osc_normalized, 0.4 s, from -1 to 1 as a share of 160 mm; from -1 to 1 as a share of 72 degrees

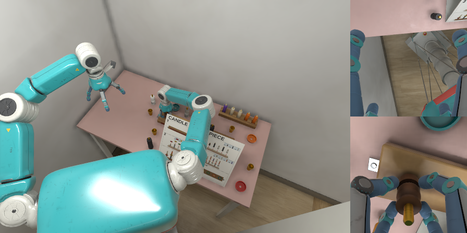R 533 -298 69, -1 0 -100, -93 -37 0, 37, tips 0 -25 123, 26 0 123, 0 25 123, -26 0 124. L 419 -23 484, 0 0 -100, 0 -100 0, 126, tips 0 73 123, 73 0 123, 0 -73 123, -73 0 123. Base. Camera -189 -175 1177, 53 -13 -84, -24 -97 0

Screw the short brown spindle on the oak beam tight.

[0.001, 0.001, -0.003, 0.000, 0.001, -0.076, 0.80, 0.000, 0.033, 0.000, -0.031, 0.000, 0.000, 0.000, -0.039, 0.001, 0.039, 0.000, -0.001, 0.000, 0.000, 0.000, 0.000, 0.000, 0.000, -1.00, 0.000, 0.000, 0.000, 0.000, 0.000, 0.000, 0.000, 0.000, 0.000, 0.000, 0.000, 0.000, 0.000, 0.000, 0.000]
